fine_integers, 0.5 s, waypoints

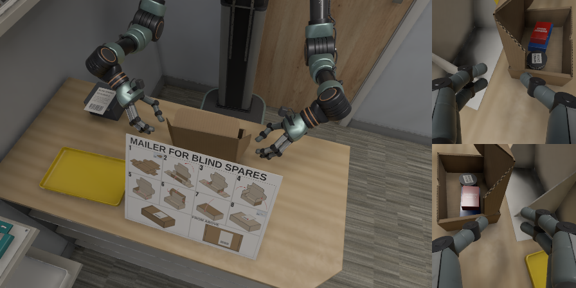R 650 -165 161, 35 71 -61, 93 -23 27, 45, tips 0 -31 146, 12 31 147, -12 31 147. L 654 176 158, 34 -71 -62, -94 -21 -27, 45, tips 0 31 145, 12 -31 147, -12 -31 146. Base. Camera 1144 133 905, -52 -10 -84, -22 98 1
64958,-16497,16125,-19126,-17052,-11649,4489,0,-3122,14556,1152,3066,14666,-1152,3087,14694,65417,17601,15808,18961,-17244,11549,4489,0,3129,14546,1151,-3071,14664,-1152,-3069,14640,0,0,0

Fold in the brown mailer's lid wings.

65884,-14941,16283,-18608,-17464,-11690,4399,0,-3118,14563,1152,2966,14667,-1151,2987,14694,66178,15832,16193,18422,-17542,11551,4072,0,2829,14546,1151,-2771,14664,-1152,-2869,14640,13,8,-5
